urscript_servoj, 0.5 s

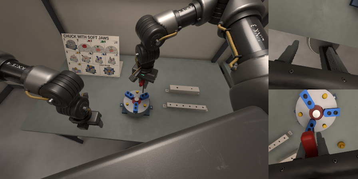R joints 106 25 -111 122 -71 5 -131, 441 -172 1036, 0 0 -100, 69 72 0, 17. L joints 97 11 -114 136 -69 -11 9, 332 120 973, 0 0 -100, -38 -92 0, 69. Torso joints 825. Base. Head -17 56. Camera 118 -23 1509, 54 -17 -83, -30 -95 0
servoj([1.8417, 0.4390, -1.9298, 2.1239, -1.2362, 0.0817, -2.2937]) # right
rq_move(215) # right
servoj([1.6981, 0.1935, -1.9920, 2.3797, -1.2008, -0.1961, 0.1592]) # left
rq_move(94) # left
set_torso([0.825])
set_base([0.000, 0.000, 0.0000])
set_head([-0.3012, 0.9699])

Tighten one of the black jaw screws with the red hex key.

servoj([1.8079, 0.4340, -1.9315, 2.1468, -1.2353, 0.0254, -1.8426]) # right
rq_move(255) # right
servoj([1.6933, 0.1939, -1.9948, 2.3777, -1.2007, -0.2015, 0.1568]) # left
set_torso([0.827])
set_base([0.000, 0.000, 0.0004])
